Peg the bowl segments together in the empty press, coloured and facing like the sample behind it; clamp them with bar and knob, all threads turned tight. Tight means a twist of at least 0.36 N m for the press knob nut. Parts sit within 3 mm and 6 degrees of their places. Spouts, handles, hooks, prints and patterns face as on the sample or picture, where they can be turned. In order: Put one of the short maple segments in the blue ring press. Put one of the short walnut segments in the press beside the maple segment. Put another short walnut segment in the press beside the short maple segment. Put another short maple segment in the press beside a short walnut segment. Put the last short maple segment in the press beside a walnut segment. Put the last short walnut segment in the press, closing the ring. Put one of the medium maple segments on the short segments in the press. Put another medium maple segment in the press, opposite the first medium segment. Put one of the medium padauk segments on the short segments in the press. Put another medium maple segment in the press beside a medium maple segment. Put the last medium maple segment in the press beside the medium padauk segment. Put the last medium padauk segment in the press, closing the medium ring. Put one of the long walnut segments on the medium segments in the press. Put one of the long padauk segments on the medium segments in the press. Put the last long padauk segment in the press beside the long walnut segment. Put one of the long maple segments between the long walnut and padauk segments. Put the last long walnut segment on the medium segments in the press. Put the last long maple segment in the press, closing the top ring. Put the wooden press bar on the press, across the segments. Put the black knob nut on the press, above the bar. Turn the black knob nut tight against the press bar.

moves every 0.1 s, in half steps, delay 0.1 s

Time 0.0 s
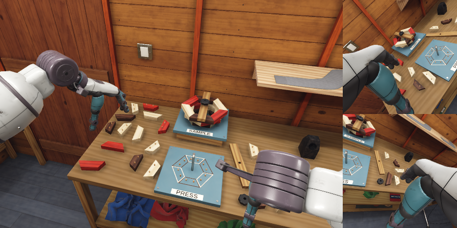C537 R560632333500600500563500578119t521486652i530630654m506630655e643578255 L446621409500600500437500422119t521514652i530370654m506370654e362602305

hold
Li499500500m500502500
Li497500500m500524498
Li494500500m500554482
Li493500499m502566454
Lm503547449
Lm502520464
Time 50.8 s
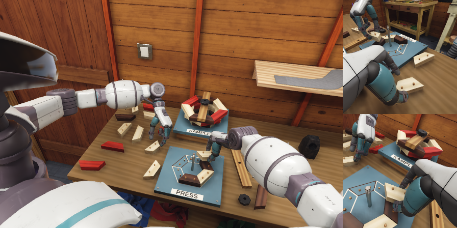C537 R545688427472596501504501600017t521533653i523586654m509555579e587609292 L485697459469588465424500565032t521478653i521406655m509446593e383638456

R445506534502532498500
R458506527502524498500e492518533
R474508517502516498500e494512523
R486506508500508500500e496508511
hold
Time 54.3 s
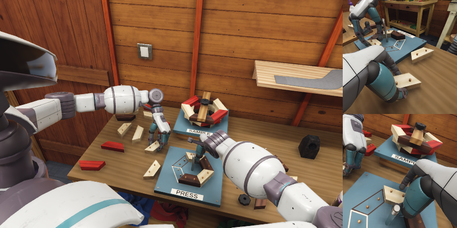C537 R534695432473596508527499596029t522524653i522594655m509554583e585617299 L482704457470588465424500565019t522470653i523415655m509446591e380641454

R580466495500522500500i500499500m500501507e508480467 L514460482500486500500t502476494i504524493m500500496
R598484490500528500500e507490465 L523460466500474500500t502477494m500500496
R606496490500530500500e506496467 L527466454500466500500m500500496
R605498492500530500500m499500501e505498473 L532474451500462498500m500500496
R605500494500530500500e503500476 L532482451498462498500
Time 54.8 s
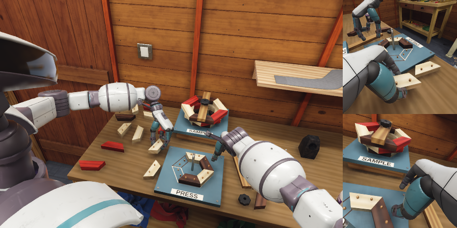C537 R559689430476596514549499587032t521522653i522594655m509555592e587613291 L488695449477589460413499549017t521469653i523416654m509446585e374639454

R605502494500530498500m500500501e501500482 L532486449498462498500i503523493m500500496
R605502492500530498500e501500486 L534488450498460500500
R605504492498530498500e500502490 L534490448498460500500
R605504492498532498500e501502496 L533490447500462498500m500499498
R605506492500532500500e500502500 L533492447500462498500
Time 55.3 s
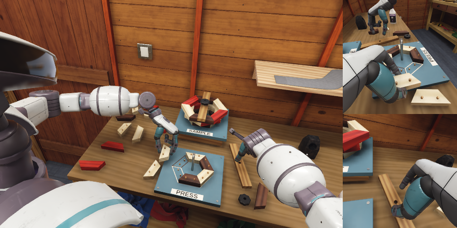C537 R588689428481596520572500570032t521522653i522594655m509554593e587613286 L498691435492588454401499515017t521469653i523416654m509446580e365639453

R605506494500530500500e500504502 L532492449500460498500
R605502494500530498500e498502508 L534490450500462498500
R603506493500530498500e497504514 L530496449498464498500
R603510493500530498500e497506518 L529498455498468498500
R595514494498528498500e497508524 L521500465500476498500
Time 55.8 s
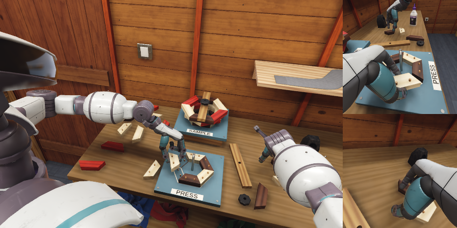C537 R617691425486596525588501547032t521522653i522594655m509554593e587613287 L507690421509588454402500480018t521469653i523416654m509445579e362638453

R584518496498526498500e497510526 L514504478500484500500e506508499
R562520498500518498500 L506504491500492500500
R535516501500510498500
R512512500
hold
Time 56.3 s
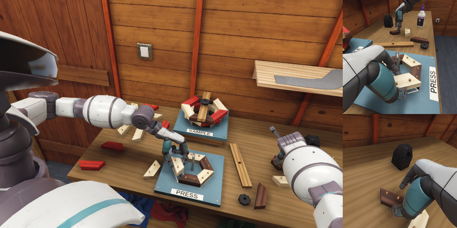C537 R634696424491596526595501531032t521522653i522594655m509554593e586616292 L510690417513589456404500470018t521469653i523416654m509445579e363640452

hold
hold
hold
hold
R497510504500502500500t500501500i500499500 L504508501498500500500
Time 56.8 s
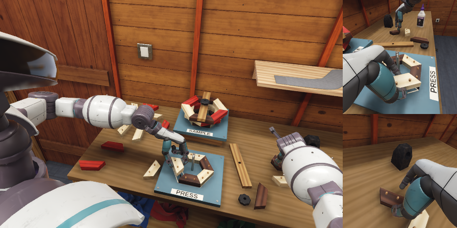C537 R634696424491596526595500531032t521522653i522594655m509554593e586616292 L509690417514589456404500470018t521469653i523416654m509445579e363640452

R495520505t500506500i500494500m500500498 L507518503496502499500
R494528509t500501500i500499500m499500500 L507524503496502499500
R497528514t500506499i500494499m500500499 L506522501
R498526512t500498500i500502500m500500501 L502522498
R497524507 L502520498
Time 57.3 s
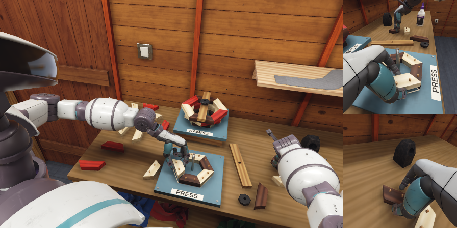C537 R633702426491596526595500530025t522526653i522589654m508554592e585619295 L511695418513587453404499471018t521469653i523416654m509445579e364642452

R497512504 L502512498
L503506496
L500504498
L500506498
L500508500
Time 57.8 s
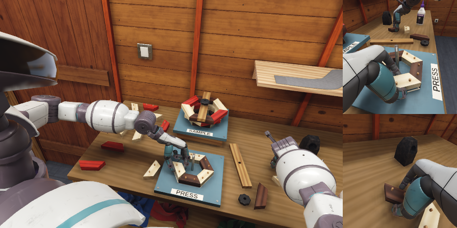C537 R633704427492596526595500530029t521524653i522592655m509554593e585621297 L511698417514588454404500471018t521469653i523416654m509445579e365644451

L500508500
L500512500
L500514500
L502510500
L500508502
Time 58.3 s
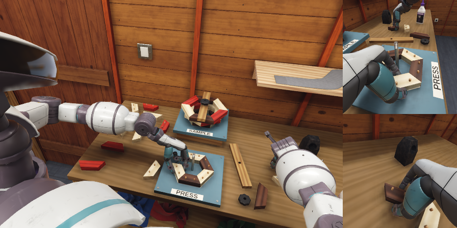C537 R632704427492596526595500530029t521524653i522592655m509554593e585621297 L511700417513588454404500471018t522469653i523416654m509445579e365645450

hold
hold
hold
hold
hold
hold
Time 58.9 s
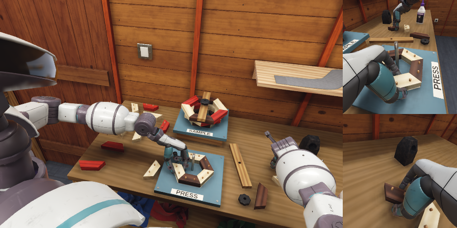C537 R632704427492596526595500530029t521524653i522592655m509554593e585621297 L511700417514587453404500472018t522469653i523416654m509445579e365645450

R502500502
hold
R502500502
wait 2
Rt500502500i500498500 Lt502482496i503517496m500499500
Rt500505500i500495500 L500506500t501494499i501506499
L500504500t500501500i499500500m500501500
Rt500504500i501495500 L500502500i499500500m500501500
Rt500503500i501495500 L500500500t500501500i500499500
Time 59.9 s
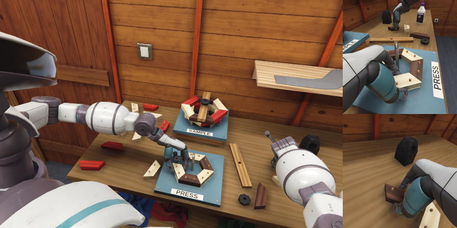C537 R633704427492596526595500530023t522528653i522588655m509554593e585621297 L511700417514588454404500472020t522471653i522415655m509445579e365645450

R500500500t500503500i501495500 L500496500
Rt500499500i500499500 L500482500t500502500i500497500
R500498500t501509498i501492498m500500498 L497468506t500507500i499493500m500500504
R500484500t501518496i502483495m500499496e502486498 L483464533502500500500i499493500m500500507
R496468501500498500500t502524494i503477493e505478493 L468470563506502503500t499504500m500499509
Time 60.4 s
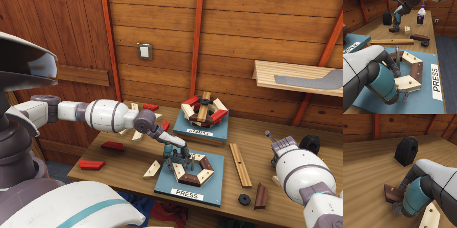C537 R633704427492596526595500530019t522530653i523584655m509554592e585621297 L511696418514588454404500471028t522476653i522409655m509446581e364644451

R478446506500490500500m500500496e507472485 L455480585509502504500m500500508
R458436508500480500500t502524494i503477494m500500496e508470479 L450492592509502504500m500500506
R442442513500470500500m500500496e508472479 L449496598510502502500m500500504
R430464517500464502500m500500496e507482487 L449498598511502504500
R425484518500460502500e503490493 L449504598511502504500
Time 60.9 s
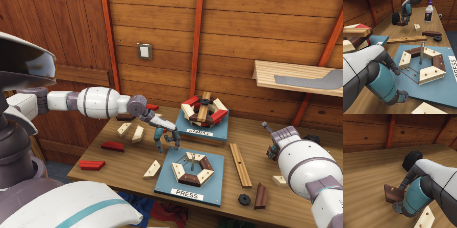C537 R622689430488596525589499546018t521531653i523584655m509554585e586613293 L498692443511592461404500473032t521478653i522406655m509446592e354634452

R427490521500460502500i504477493m500500496e503492496 L450500600511502504500
R427492521500460502500e500494502 L450498600511502504500
R423500518500460502500m500501497e499498506 L449502596511502504500
R423496518500460500500e498496508 L449498598512502502500
R424500516500462500500e500498512 L449500596512502502500
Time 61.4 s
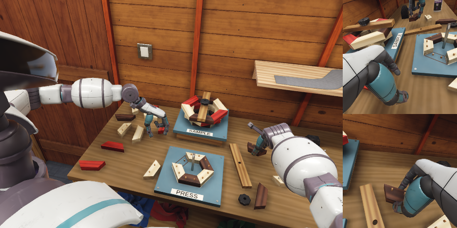C537 R602687435480596518566500575018t521531653i523584655m509555580e587611292 L484692470507595471403500475032t521478653i522406655m509445592e346628452

R424504516500462502500 L449502596511502504500
R424502512500460502500t503524494m500501499 L449500598511502504500
R425500510500460502500 L448498600511502504500e496486501
R423500508500460502500 L449500598511502504500e500488502
R422500505500460502500 L451500598512502502500e504492503
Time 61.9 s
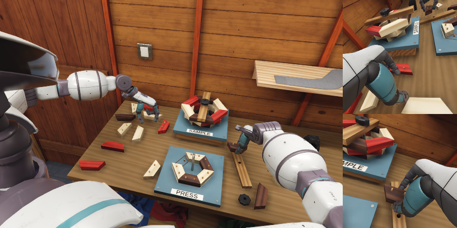C537 R581687438475596510535500594019t521531653i523584655m509556579e586612296 L470692497504598481403499477032t521478653i522406655m509445592e343625452

R422502503500462502500 L449502596512502502500
R422502501500462502500 L449500598513502505500
R423500499500460502500 L449502598513502505500
R423500497500460502500 L449504598512502502500
R422500495500462502500e493510525 L449506596512500502500e522498510
